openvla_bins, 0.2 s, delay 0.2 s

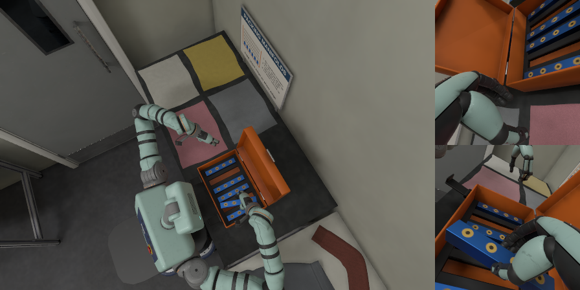R 94 252 1175, -23 37 90, -15 -93 34, 19, tips 13 24 104, 18 56 105, 3 56 105. L -40 -15 1264, 13 16 98, -93 -31 18, 43, tips 12 -11 104, 18 -67 105, 4 -67 105. Base. Camera 1319, -7 -33 -94

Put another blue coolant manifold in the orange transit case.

118 107 138 128 123 114 13 128 128 128 128 128 128 128 128 128 128 128 128 128 128 128 138 128 128 128 128 128 128 128 128 128 128 128 128
